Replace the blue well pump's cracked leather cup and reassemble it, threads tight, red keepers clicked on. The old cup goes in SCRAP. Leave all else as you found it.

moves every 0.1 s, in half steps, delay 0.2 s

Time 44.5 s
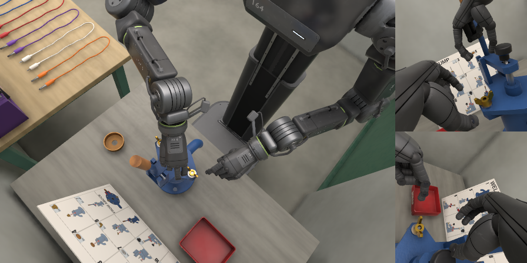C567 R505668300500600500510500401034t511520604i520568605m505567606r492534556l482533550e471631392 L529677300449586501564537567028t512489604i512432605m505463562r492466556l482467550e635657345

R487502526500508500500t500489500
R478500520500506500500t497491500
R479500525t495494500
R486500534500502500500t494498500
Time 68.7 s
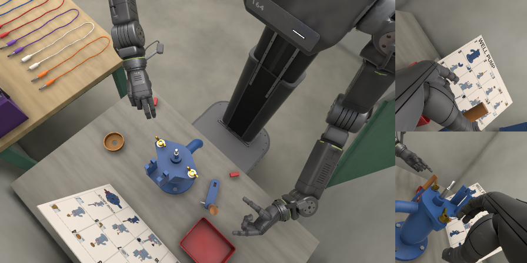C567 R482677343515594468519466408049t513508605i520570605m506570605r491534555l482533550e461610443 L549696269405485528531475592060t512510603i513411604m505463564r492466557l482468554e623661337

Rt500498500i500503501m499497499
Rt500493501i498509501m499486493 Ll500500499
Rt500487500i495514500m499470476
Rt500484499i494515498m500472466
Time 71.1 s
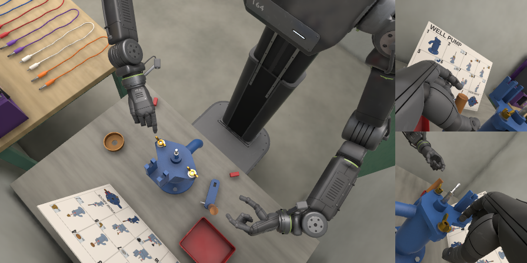C567 R484681331516593467532464413032t513509605i513570606m505537562r492534556l482533550e460617432 L544686274428525564568507573033t513493604i513430605m505463562r492466556l482467550e630656321

R507510473497492504500 L485470514466530488500
R507510475498492502500 L485470514466530488500
R507510475498490502500 L485470514466530488500
R506516479498492502500 L483470515466532488500
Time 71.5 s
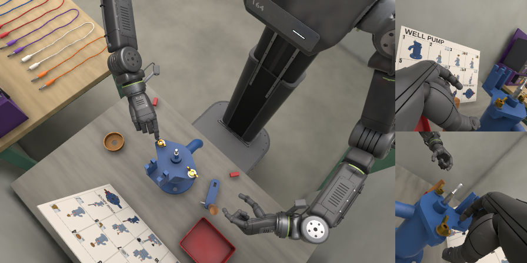C567 R485683327516593467537463415032t513508605i513571605m505537562r492534556l482533550e461621428 L541682276442543569580514558033t513492604i512430605m505463563r492466556l482467550e631653315

R505524483498494502500 L482474519465532490500
R504534491498496502500 L482480521463530493500
R501540496 L479486525462526497500
R500536500 L478494533461526503500
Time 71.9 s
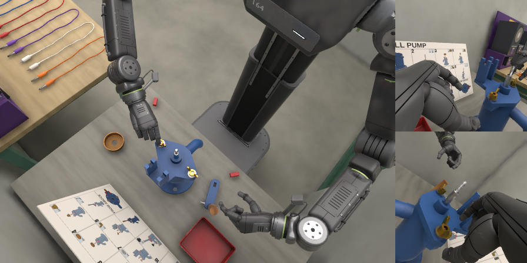C567 R486687323517593467541462417032t513508605i513571605m505537562r492534556l482533550e463626424 L539679278458560568590519540033t513492604i512430605m505463563r492466556l482467550e631650308

R502528502 L475500536460524507500
R502516502 L472504540460524509500
L472506540459524511500
L472508540459524511500
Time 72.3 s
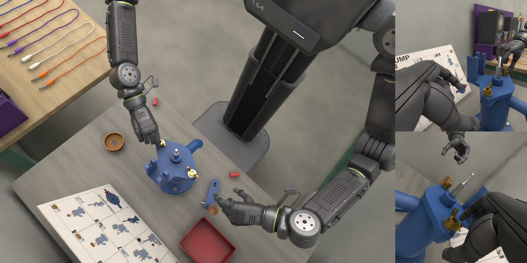C567 R486692323517593466541462417032t513508605i513571605m505537562r492534556l482533550e466630424 L535679283465574558594527521033t513492604i512430605m505463563r492466556l482467550e630650307

L474508540459524511500
L474508540459524511500
L474508542461524511500
L474508542459524511500
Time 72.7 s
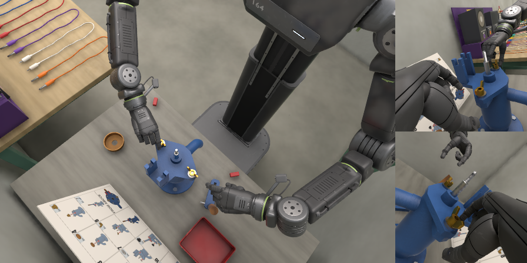C567 R486692323517593466541462417032t513508605i513571605m505537562r492534556l482533550e466630424 L530681289468584544594535501033t513492604i512430605m505463563r492466556l482467550e628651308

L474508542459524511500
L474510540459524511500
L477510538461522511500
L479516535466520510500
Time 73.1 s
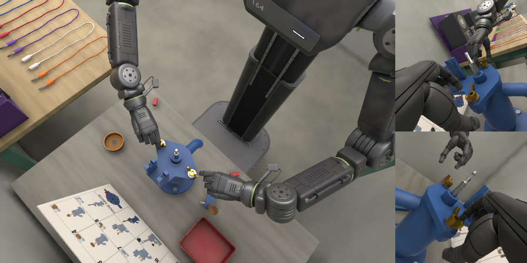C567 R486692323517593466541462417032t513508605i513571605m505537562r492534556l482533550e466630424 L526683295468590529590539480033t513492604i512430605m505463563r492466556l482467550e626652309

R502498500 L484524530472516507500
L490534519481510505500
L496540511489506502500
L499538504
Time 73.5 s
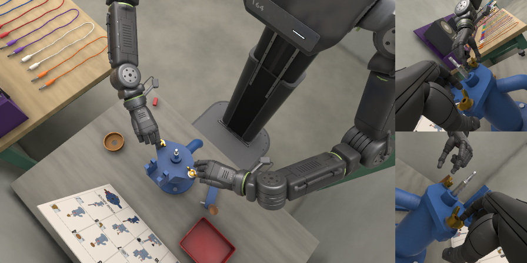C567 R486692323517593466541462417032t513508605i513571605m505537562r492534556l482533550e466630424 L522686300466593516586538465033t513492604i512430605m505463563r492466556l482467550e625654311

L500528502
L502518502
hold
hold
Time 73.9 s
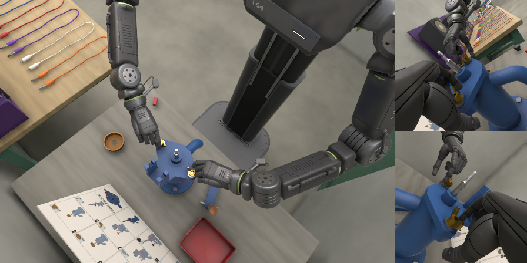C567 R486692323517593466541462417032t513508605i513571605m505537562r492534556l482533550e466630424 L522692300466593515585538463033t513492604i512430605m505463563r492466556l482467550e624654312

hold
hold
R518498501e495492495 L486498501
R532498502 L472498499
R540498515 L464496487
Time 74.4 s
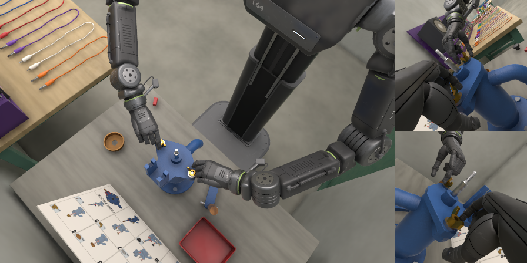C567 R486692323517593466541462417032t513508605i513571605m505537562r492534556l482533550e466630423 L522692300466593515585537463033t513492604i512430605m505463563r492466556l482467550e623655312

R535498529 L468498474
R523498543 L481496462
R507500548 L496498457i499498500
R486498544i501498500 L514498458i499498500
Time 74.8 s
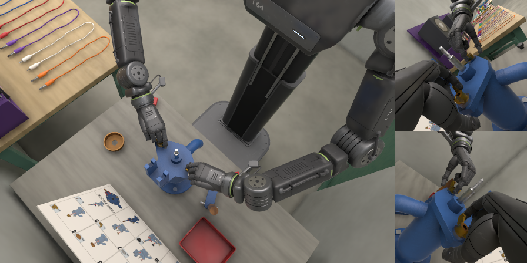C567 R491692327517593466541462417033t513508605i512572605m505537562r492534556l482533550e465627426 L516692297466593515585537463032t513492604i513430605m505463563r492466556l482467550e617655310

R471500537 L531498463
R458498519i501496500 L543498477i499501500
R453498502 L548498495
R459498480i500495500 L544498514i500504500
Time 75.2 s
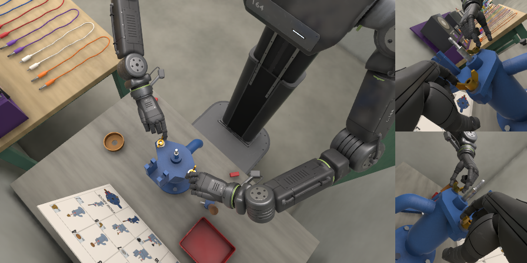C567 R488692333517593466541462417034t513508605i513573605m505537562r492534556l482533550e466627432 L520692291466593515585537463034t513492604i512426605m505463563r492466556l482467550e619653308

R470498464i499496500 L539500530
R486498455 L525500541i501505500
R505498452i498500500e492504454 L510500547
R526498460i498502500 L489498547i501503500
